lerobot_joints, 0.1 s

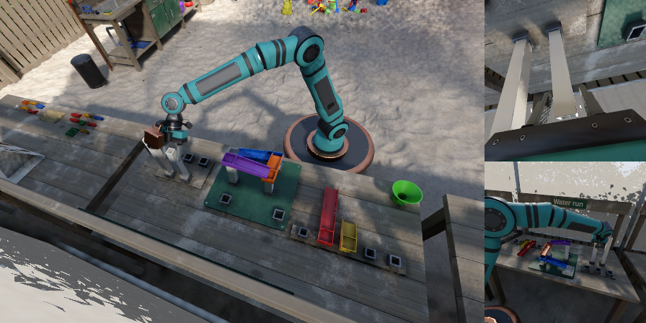R joints 48 21 82 36 56 -66, 741 -588 191, 63 4 -78, -6 100 0, 52. Camera 1101 -25 893, -50 -31 -81, -40 91 -11
{"j1.pos": 47.8, "j2.pos": 21.1, "j3.pos": 81.6, "j4.pos": 36.2, "j5.pos": 56.1, "j6.pos": -66.1, "grip.pos": 47}

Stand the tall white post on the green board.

{"j1.pos": 47.8, "j2.pos": 21.1, "j3.pos": 81.5, "j4.pos": 36.1, "j5.pos": 56.2, "j6.pos": -66.0, "grip.pos": 16}
